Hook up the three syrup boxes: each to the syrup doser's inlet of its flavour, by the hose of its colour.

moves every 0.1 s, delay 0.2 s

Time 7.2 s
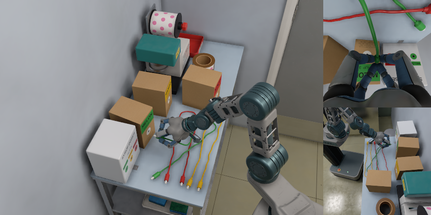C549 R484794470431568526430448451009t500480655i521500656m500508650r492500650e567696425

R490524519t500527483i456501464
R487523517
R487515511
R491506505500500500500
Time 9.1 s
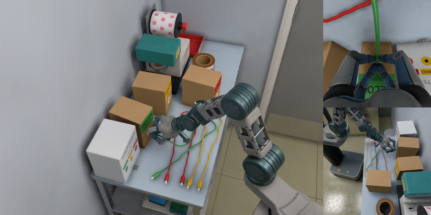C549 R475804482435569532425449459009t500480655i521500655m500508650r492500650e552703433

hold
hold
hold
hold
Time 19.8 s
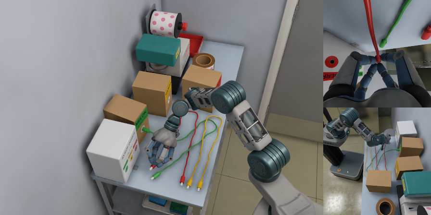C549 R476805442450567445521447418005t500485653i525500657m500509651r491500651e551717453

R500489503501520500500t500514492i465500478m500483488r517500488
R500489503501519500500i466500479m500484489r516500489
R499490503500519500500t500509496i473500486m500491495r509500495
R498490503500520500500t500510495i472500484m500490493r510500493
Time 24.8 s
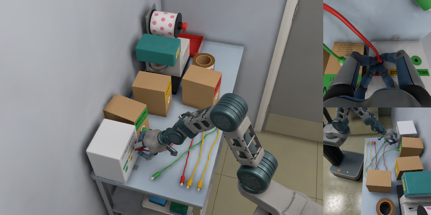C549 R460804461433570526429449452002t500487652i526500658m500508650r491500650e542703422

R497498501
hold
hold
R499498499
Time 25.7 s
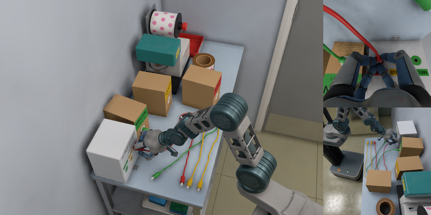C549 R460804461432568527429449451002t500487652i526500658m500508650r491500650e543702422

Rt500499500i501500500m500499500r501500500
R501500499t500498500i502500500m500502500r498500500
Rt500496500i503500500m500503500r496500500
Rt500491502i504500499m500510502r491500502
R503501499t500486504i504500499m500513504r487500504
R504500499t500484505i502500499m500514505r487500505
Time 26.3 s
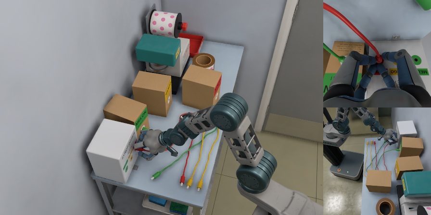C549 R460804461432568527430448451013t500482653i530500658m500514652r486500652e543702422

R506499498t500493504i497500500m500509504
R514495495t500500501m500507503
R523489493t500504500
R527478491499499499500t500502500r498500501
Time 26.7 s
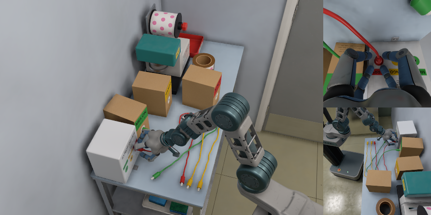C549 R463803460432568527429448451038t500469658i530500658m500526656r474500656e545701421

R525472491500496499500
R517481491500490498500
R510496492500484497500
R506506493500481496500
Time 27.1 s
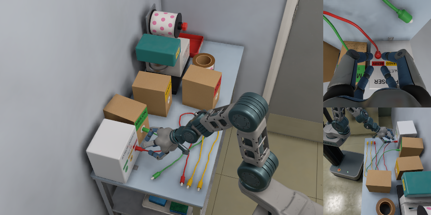C549 R473794455431569522432449447037t500471658i529500658m500528657r472500657e559696416

R506508492501481496500
R506508491500481497500
R506508491500481497500
R506508492500481497500
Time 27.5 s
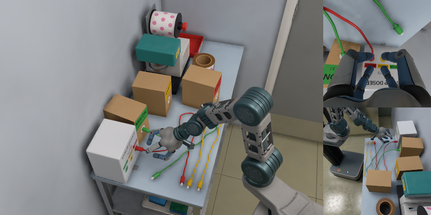C549 R476797451431573504446453430037t500471658i529500658m500528657r472500657e561697424

R506508491500480496500
R506509491501480496500
R506509491501481497500
R506508490500481497500
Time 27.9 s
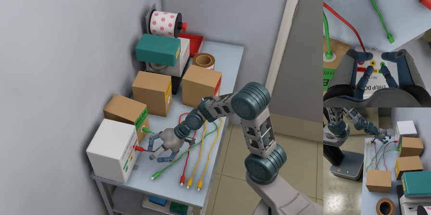C549 R478801447437576485466456417037t500471658i529500658m500528657r472500657e560700432

R506508491500481496500
R505508492500482496500
R504508492500484497500
R504506493500487498500
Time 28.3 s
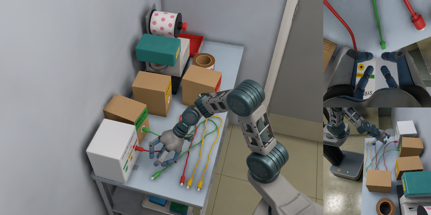C549 R481804443447579470488458410037t500471658i529500658m500528657r472500657e557703438

R503504495500491499500
R501502498500495499500
hold
R500500499
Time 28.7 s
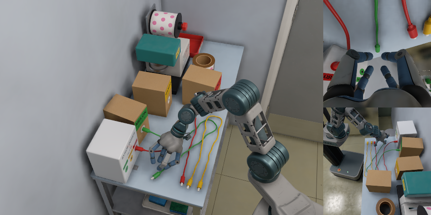C549 R482806440454581463500458409037t500471658i529500658m500528657r472500657e555705440

hold
hold
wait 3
R498504499498500503500
R495509496496499505500
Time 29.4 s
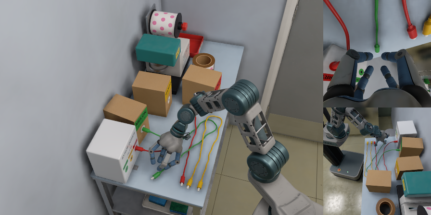C549 R482806440454581463500458409037t500471658i529500658m500528657r472500657e555705440

R493514495493499508500
R491517493492498510500
R493518495493498508500
R495517497495499505500
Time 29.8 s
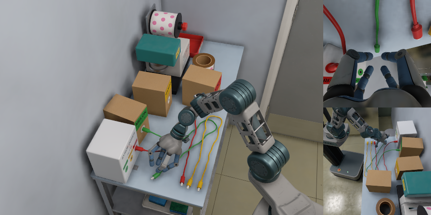C549 R480810438448574456505452412037t500471658i529500658m500528657r472500657e552712447

R498516498
R499515499499500502500t500505500i494500500m500496501r504500501
R500510500500500501500r504500501
R500505500m500496500r505500500
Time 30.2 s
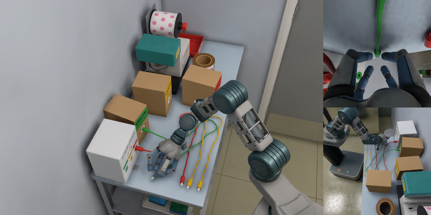C549 R478817437444567451510447416037t500472658i529500658m500528657r472500657e548719453

Rt500507497i490500496m500490496r510500496
R500502499t500512494i482500491m500482491r518500491
R500502500t500520489i471500482m500472483r528500483
R500501500t500517491i474500485m500481488r519500488
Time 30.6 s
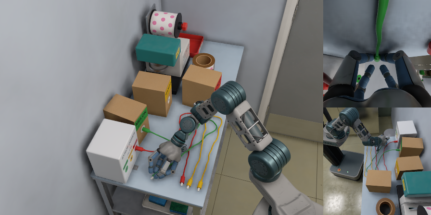C549 R478819437444567452510448416023t500477657i523500657m500520656r480500656e548720453

Rt500513494i479500489m500492496r508500495
Rm500493496
Rr508500495
hold
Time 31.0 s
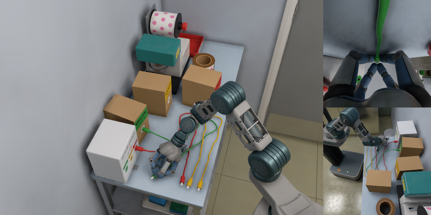C549 R478820437444567452510448416012t500479656i521500656m500510651r490500651e548720453

hold
R502490501500502500500
R503478502500506500500
R502471501500510500500
R499472500500512500500
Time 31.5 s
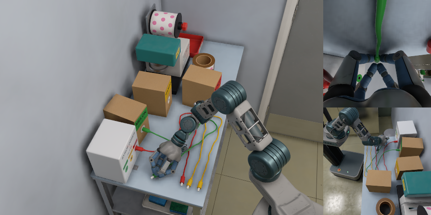C549 R478816437442567454507448415012t500479656i521500656m500510651r490500651e550716451

R497478498500515500500
R496484496500517500500
R495486495500518500500
R494486495500518500500t500515492i476500486m500489493r511500493
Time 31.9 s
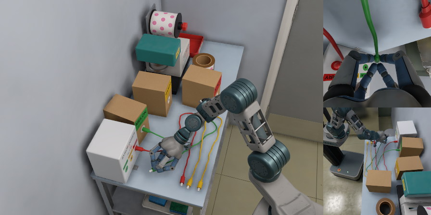C549 R477806437433567467489448416012t500479656i521500656m500510651r490500651e555706442

R493485494500518500500t500513494i478500488m500492495r508500495
R492485494500518500500t500515493i476500487m500490494r511500494
R492484494500518500500t500518490i471500482m500485490r515500490
R492484494500518500500t500521488i467500478m500481486r520500486
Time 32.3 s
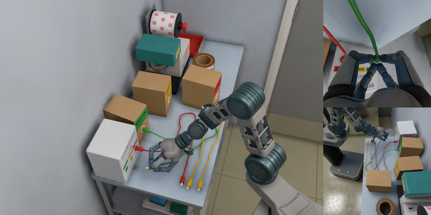C549 R474800435427567486467447422012t500479656i521500656m500510651r490500651e558699428

R492484494500518499500t500518491i471500483m500485491r515500490
R492485494500519499500t500521489i467500479m500482487r519500487
R492485494501519500500t500524486i463500474m500478483r523500482
R491486494501518500500t500527483i459500469m500474478r526500478
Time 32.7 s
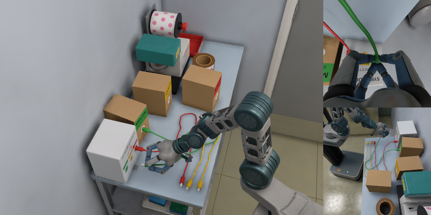C549 R471793434426567505447447433011t500479656i521500656m500509650r491500651e561695412

R488491494500515500500t500529481i456500464m500471475r530500474
R484497494500511500500r529500474
R482502495
R483505495t500527483i459500467m500473478r527500477
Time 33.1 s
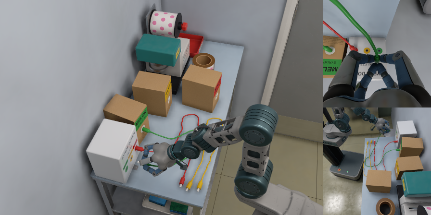C549 R466789432428567521435447446010t500480655i520500656m500509650r492500650e559694400

R489504498t500522487i465500475m500479484r521500484
R496501499t500517492i471500483m500486491r514500491
Rt500512495i479500489m500493496r507500496
hold
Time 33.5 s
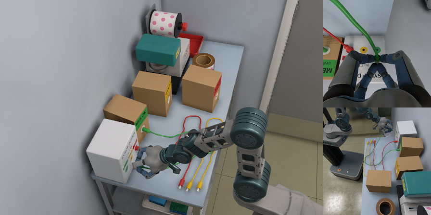C549 R461791431429567522434447447011t500479655i521500656m500509650r491500650e554695399

hold
hold
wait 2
R499509500500501499500
R497518501499501498500
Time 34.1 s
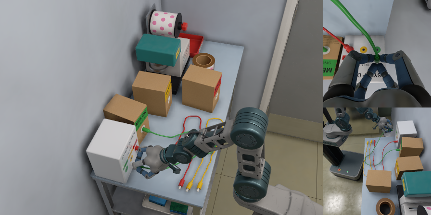C549 R461791431429567522434447446012t500479656i521500656m500510651r491500651e554695399

R495524501499500497500
R495525502499500497500
R494520502
R493513502500501499500
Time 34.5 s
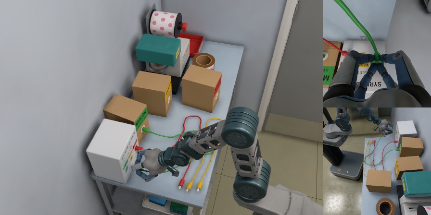C549 R459800431431570522432449447012t500479656i521500656m500510651r491500651e545697402

R492506502
R491502502500500499500
R491500503
R491499503
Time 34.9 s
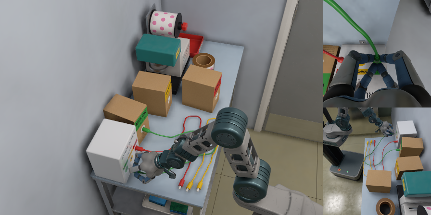C549 R456803432433570522431450448012t500479656i521500656m500510651r491500651e540699404

R491499503
R491500502
Rt500515493i476500486m500490494r511500493
Rt500518490i471500482m500485490r515500489
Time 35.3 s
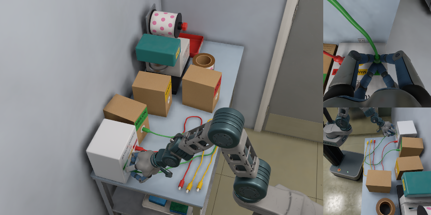C549 R453803433433571522430451448012t500479656i521500656m500510651r491500651e538700404

Rt500521488i467500478m500481486r519500486
Rt500524486i463500474m500477483r523500482
R495499502t500528482i457500466m500472476r528500476
R491499503t500529481i456500464m500471475r530500474
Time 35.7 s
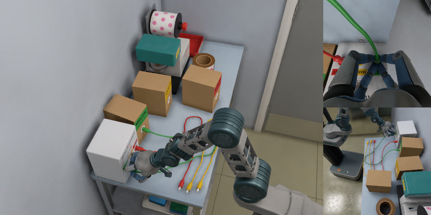C549 R453803433433571521430451448010t500479655i521500656m500509650r491500650e538700404

R487499504
R486499504r529500475
R484498505
R484498505
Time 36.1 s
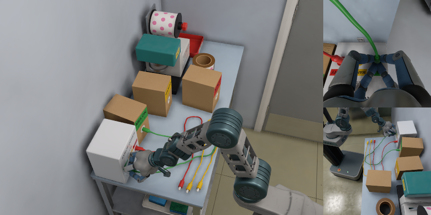C549 R452804433434572521430451448010t500480655i520500656m500509650r492500650e537701405

hold
R493498502
R498498501
R498498501
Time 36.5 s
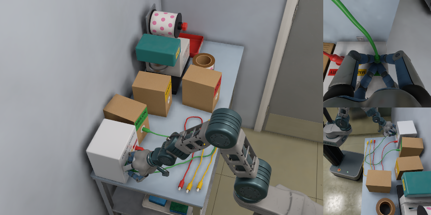C549 R450804434434572521430451448010t500480655i520500655m500508650r492500650e536701405

R498498501
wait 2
R500498500
R502498500
hold
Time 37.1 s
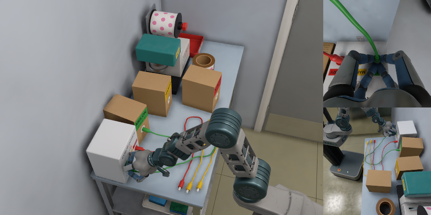C549 R451804434433571522431450448010t500480655i520500655m500508650r492500650e537701405

hold
R501499500t500523487i465500476m500477482r523500482
R500500500t500508496i487500494m500492495r508500495
Rt500499500i501500500m500501500r499500500
Rt500497500i503500500m500503500r497500500
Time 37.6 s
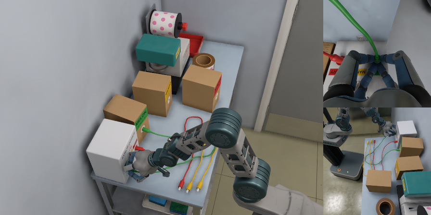C549 R451804434433571522431450448010t500479655i521500656m500509650r492500650e537701405

R502501500t500496500i504500500m500504500r496500500
hold
R504501499
R507499498t500502499i499500499m500499499r501500499
